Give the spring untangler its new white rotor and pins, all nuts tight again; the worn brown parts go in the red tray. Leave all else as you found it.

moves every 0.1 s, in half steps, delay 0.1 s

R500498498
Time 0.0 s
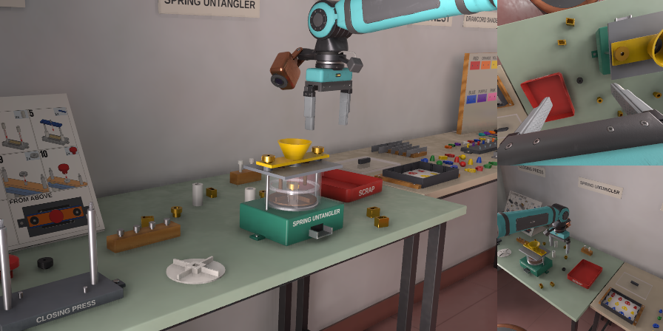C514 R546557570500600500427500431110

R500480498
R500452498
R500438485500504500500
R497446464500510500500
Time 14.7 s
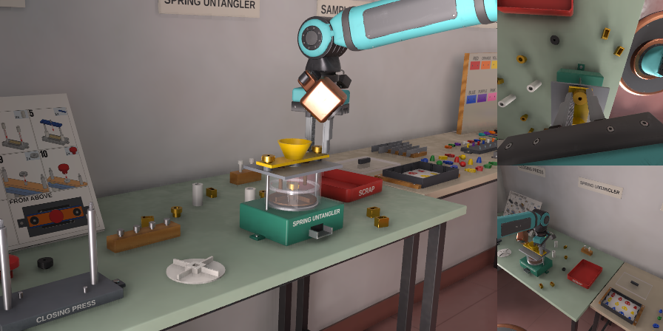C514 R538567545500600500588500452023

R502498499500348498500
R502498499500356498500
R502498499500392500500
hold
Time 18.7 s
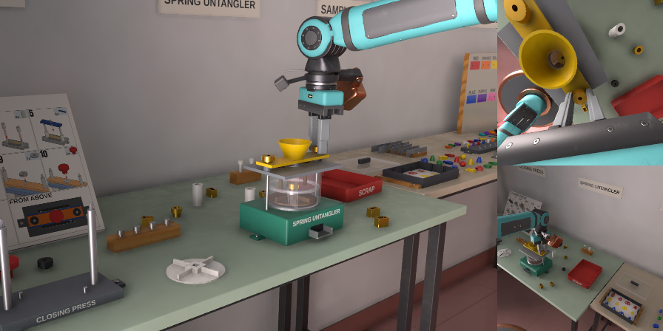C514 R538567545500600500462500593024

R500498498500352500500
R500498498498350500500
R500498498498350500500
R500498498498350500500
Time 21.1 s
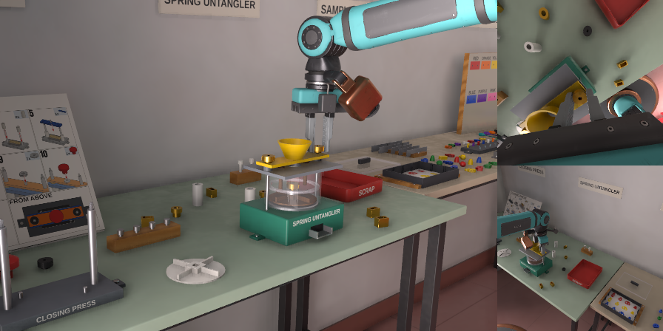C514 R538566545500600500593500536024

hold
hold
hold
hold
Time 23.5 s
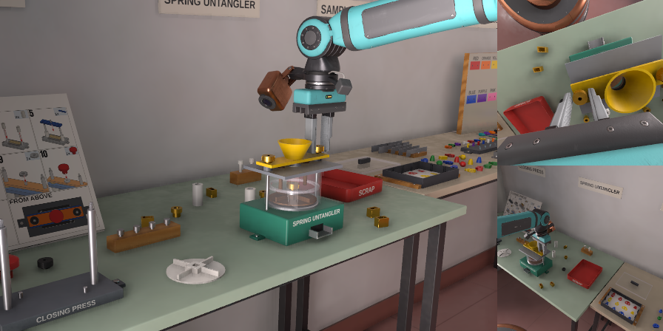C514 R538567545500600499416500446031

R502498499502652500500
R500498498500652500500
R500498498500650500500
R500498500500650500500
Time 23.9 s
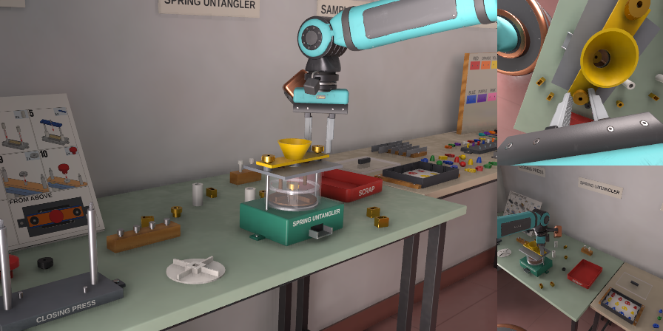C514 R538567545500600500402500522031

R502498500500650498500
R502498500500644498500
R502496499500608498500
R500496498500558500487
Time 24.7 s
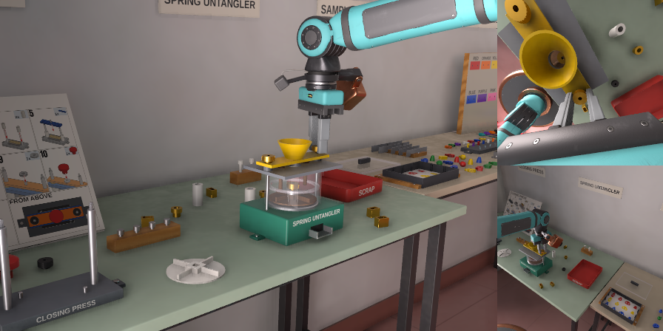C514 R538566545500600500456500590024

R500498498500352500500
R500498498500350500500
R500498498500350500500
R502498499498350500500
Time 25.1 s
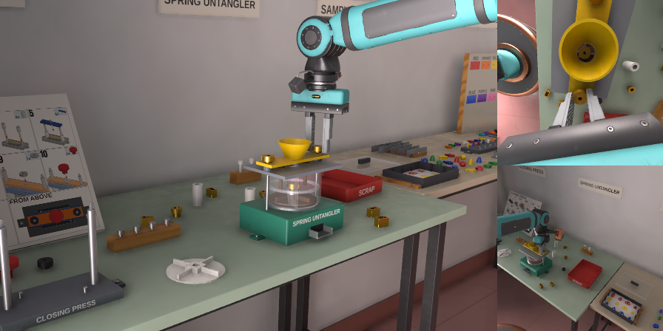C514 R538566545500600500407500537024

R502498499498350500500
R502498499498350500500
R502498499498350500500
R502498499498350500500
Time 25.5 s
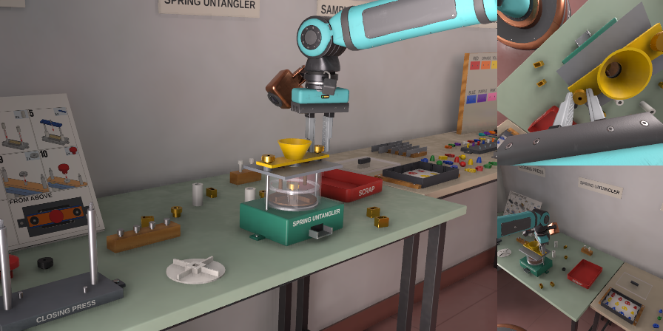C514 R538566545500600500408500461024

R502498499498350500500
R502498499500350500500
R502498499500348500500
R502498499500348500500
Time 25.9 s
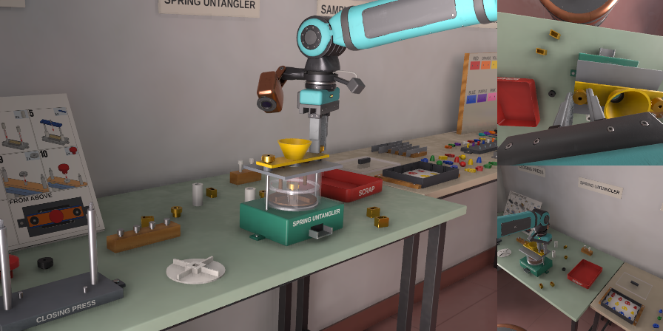C514 R538566545500600500461500408024

R502498499498348500500
R502498499498350500500
R502498499498350500500
R502498499500350500500
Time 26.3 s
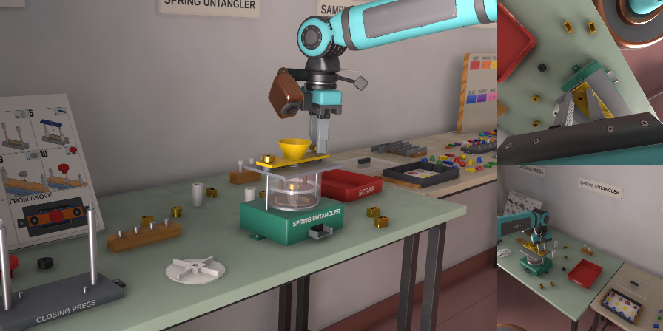C514 R538566545500600500538500407024

R502498499500350500500
R502498499500350498500
R502498499500350498500
R502498499500348498500
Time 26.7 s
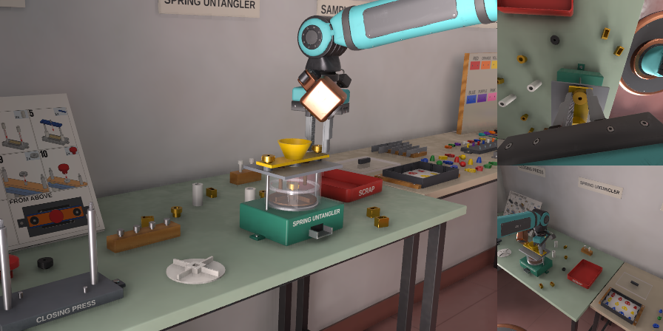C514 R538566545500600500592500460024

R502498499500348498500
R502498499500356498500
R502498499500392498500
hold
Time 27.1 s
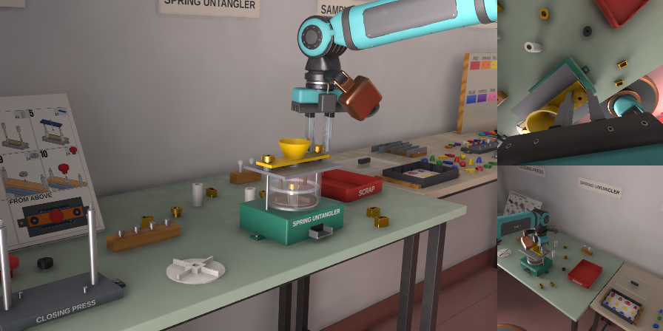C514 R538566545500600500593500536024

hold
hold
hold
hold
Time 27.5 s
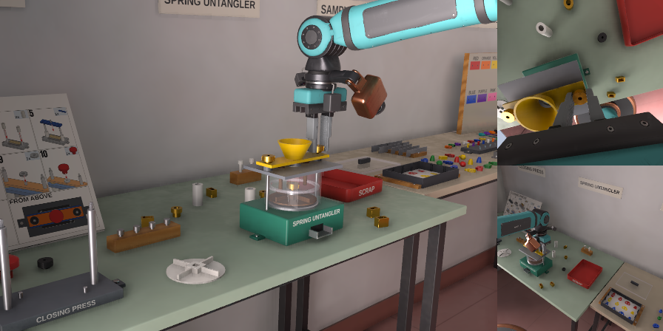C514 R538566545500600500580500560024

R502498499500542500510
R502498499500586500507
R502498499500624500500
R500498500500642500500
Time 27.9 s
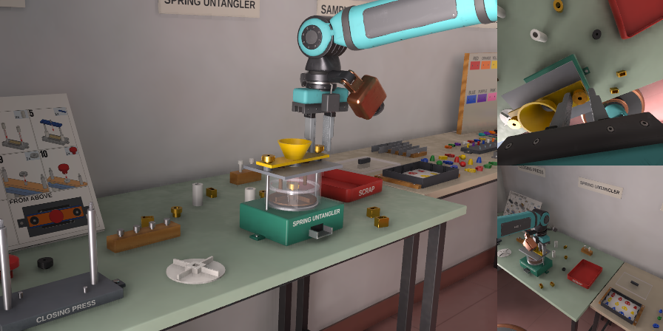C514 R538566545500600500591500541031

R500498500500648500500
R500498500500650500500
R502498499500650500500
R502498499500650500500
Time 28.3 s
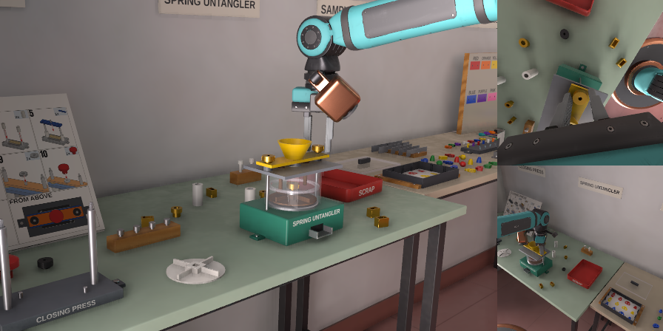C514 R538566545500600500597500477031

R502498499500650500500
R500498498500650500500
R500498498502652500500
R500498498502652500500
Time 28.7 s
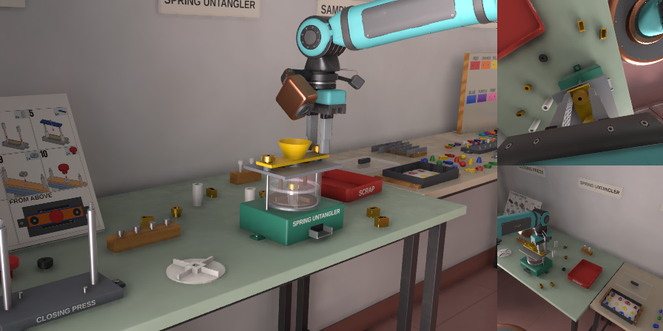C514 R538566545501600500544499410031

R502498499502650500500
R502498499502650500500
R502498499502650500500
R502498499502650500500
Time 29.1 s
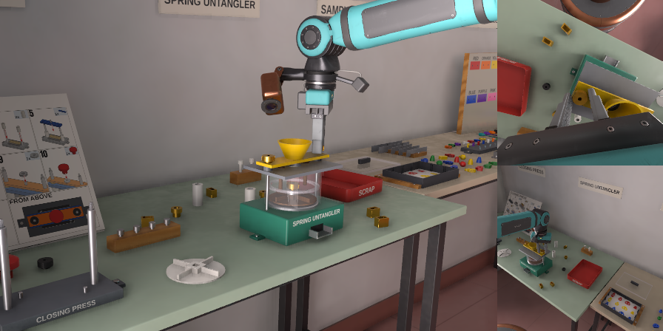C514 R538566545501600500478500403031

R500498498502650500500
R500498500502650500500
R500498500502650500500
R502498500502652500500
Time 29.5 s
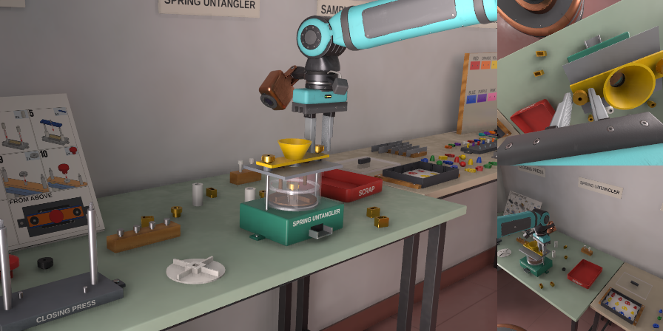C514 R538566545501600500411500455031

R502498499500652500500
R502498499500652500500
R500498498500650500500
R500498498500650500500
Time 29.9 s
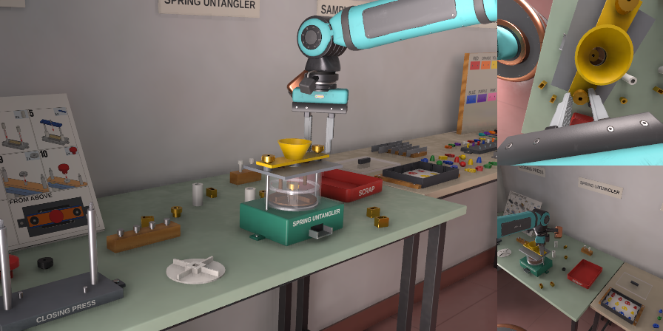C514 R538566545500600500405500531031

R500498498500650500500
R502498499500644500500
R502496499500608498500
R502496499500558498487
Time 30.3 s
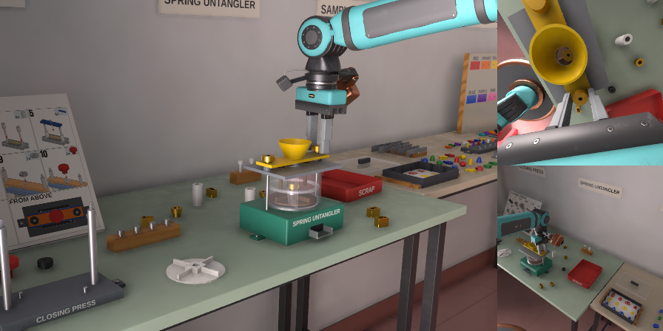C514 R538566545500600500453500588031

R500496500500484498500
R500498500500424500500
R500498498500380500500
R500498498500360500500
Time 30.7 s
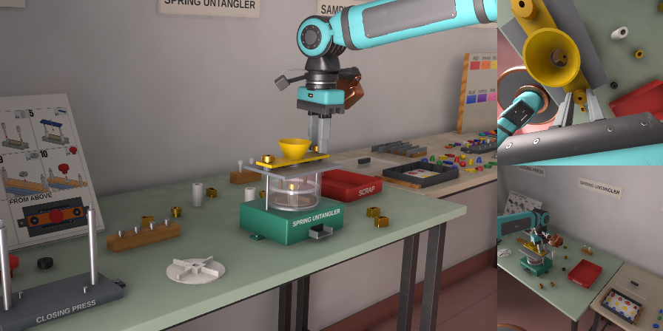C514 R538566545500600500456500590023

R500498498500352500493
R500498498500350500504
R500498498500350500500
R500498498500350500500
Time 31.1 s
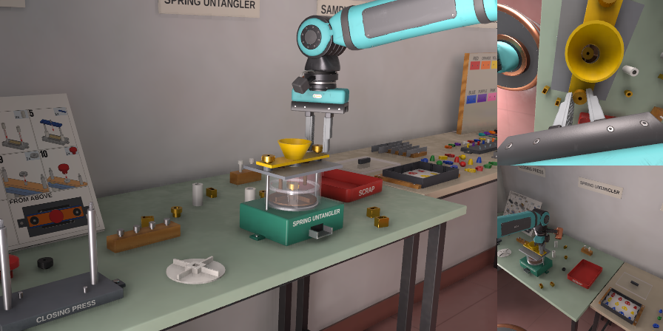C514 R538566545500600500404500528023

R502498499498350500500
R502498499498350500500
R502498499498350500500
R502498499498350500500
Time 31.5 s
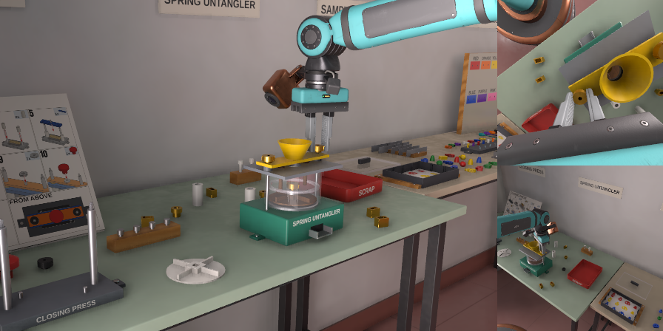C514 R538566545500600500412500453023

R502498499500348500500
R502498499500348500500
R502498499498348500500
R502498499498350500500
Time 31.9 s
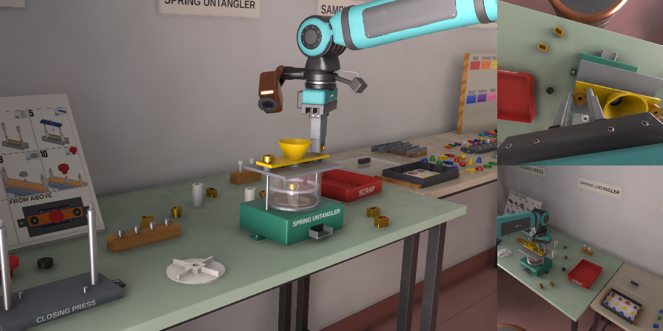C514 R538566545500600500471501404023

R502498499498350500500
R502498499498350500500
R502498499498350500500
R502498499498350500500
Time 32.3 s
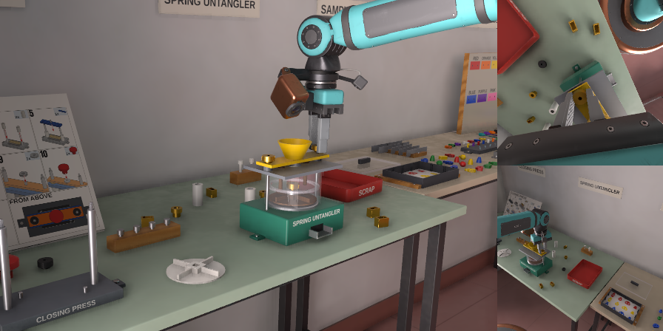C514 R538566545500600500546500411023

R502498499500350500500
R502498499500350498500
R502498499500348498500
R502498499500348498500
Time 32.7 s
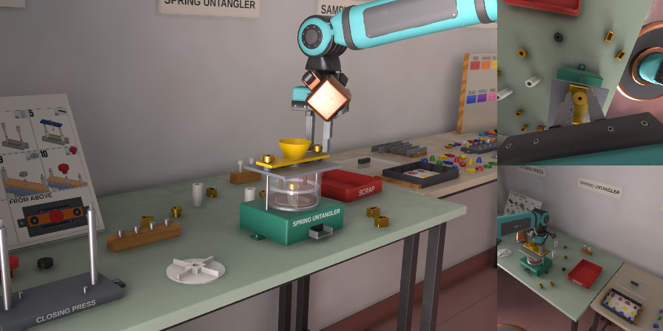C514 R538566545500600500595500469023

R502498499500348498500
R502498499500356498500
R500496498500394500500
R500492500500436500500
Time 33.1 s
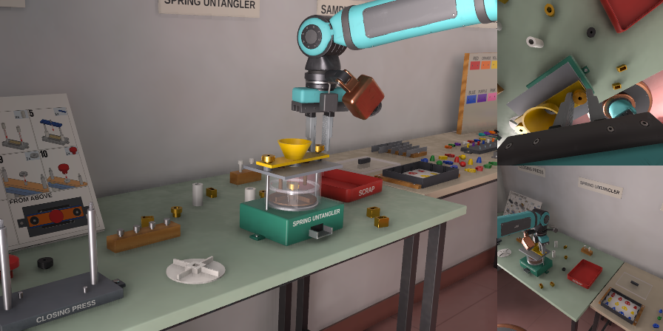C514 R538566545500600500590500545023

hold
hold
R502496499
hold
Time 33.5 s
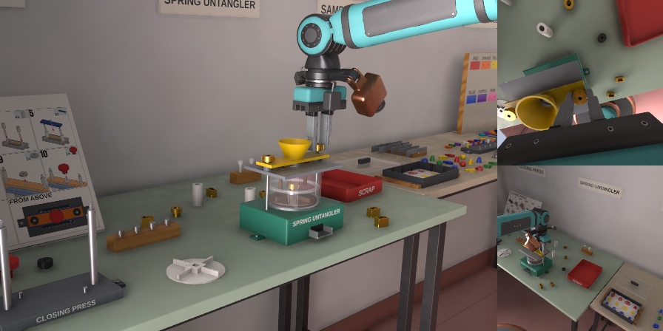C514 R538565545500600500579500561023

hold
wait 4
R500482498
R500464500500502500500
R500438502500514500500
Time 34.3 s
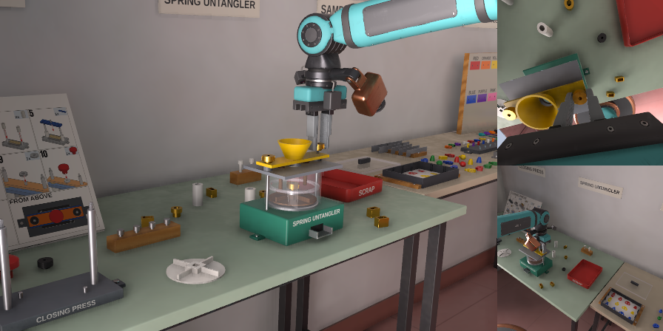C514 R538565545500600500579500561023

R494424507500528500500
R479434524500542500500
R460456543500554500500
R436484572500574500500
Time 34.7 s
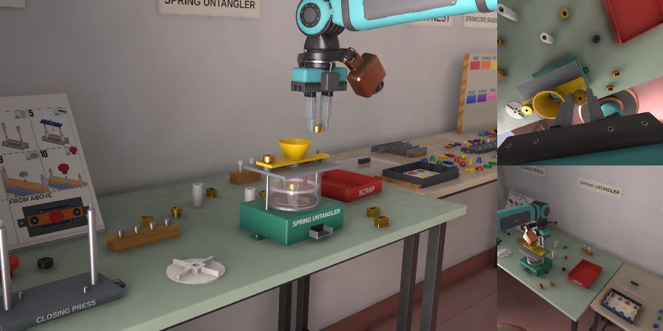C514 R537555546500600500587500549023

R416502594500594500500
R404516607500616500500
R398526614502630500500
R398538614501640502500
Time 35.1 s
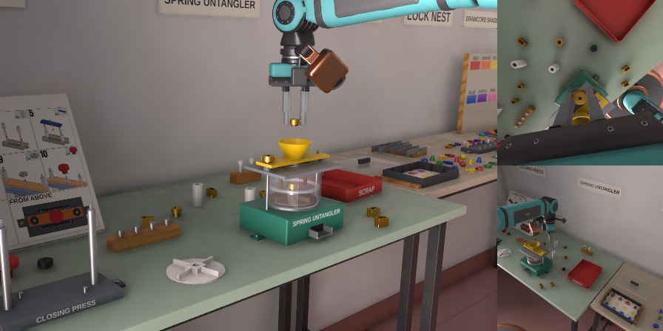C514 R524555560501600499600499503023

R401550611501644502500
R407568604501646502500
R413584597502648500500
R424602588502646500500
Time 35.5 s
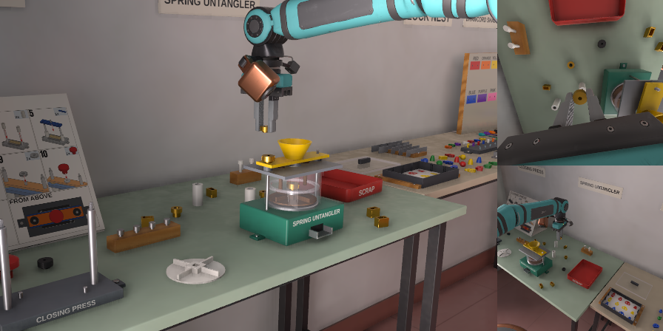C514 R510563577501600499576499435023

R433618576502640500500
R447634561501632502500
R459642545501620502500
R474644530501604502500
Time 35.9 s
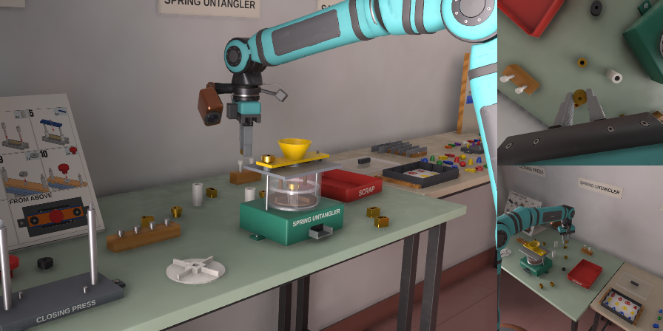C514 R499580588501600499513499401023

R485634517502584500500
R494610507502556500500
R500580502
R500546500
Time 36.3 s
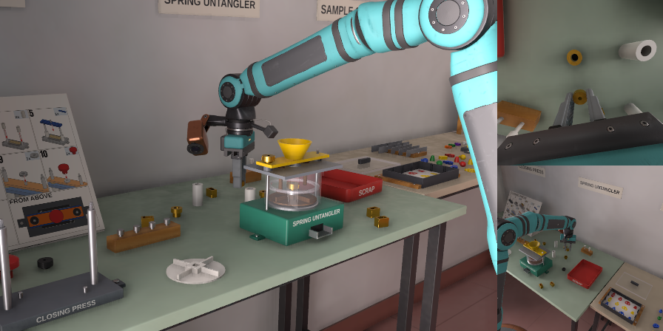C514 R496599591500600500473500404023

R502522499
hold
hold
hold
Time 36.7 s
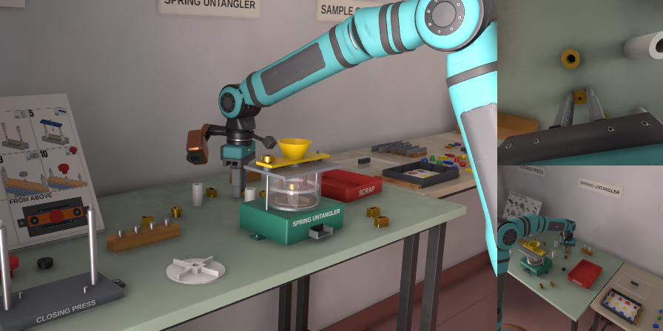C514 R496605591500600500468500405023

hold
R500498498500500500510
hold
hold
hold
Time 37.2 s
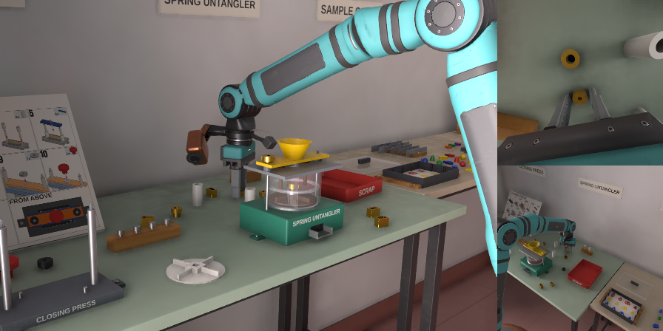C514 R496605591500600500468500405033

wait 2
R502472500
R502444499500504500500
R503402495500528500500
R503372486500556500500
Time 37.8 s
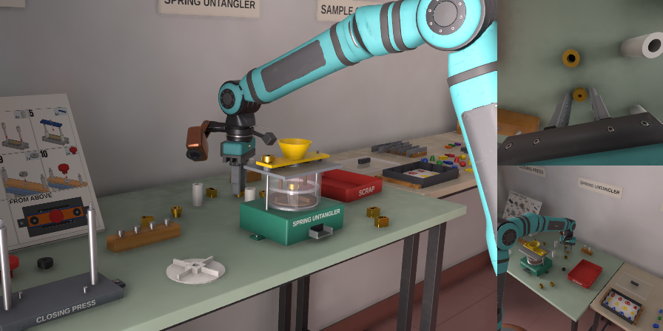C514 R496603591500600500467500405033

R508356469500590500500
R511352451500614500500
R516364430500632500500
R521378412500640500500
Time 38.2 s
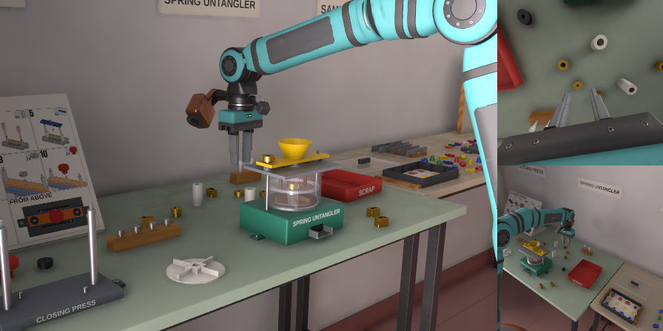C514 R497581587500600500430500429033

R524398399500644500500
R524416391500644500500
R525432387500644500500
R526444383500644500500
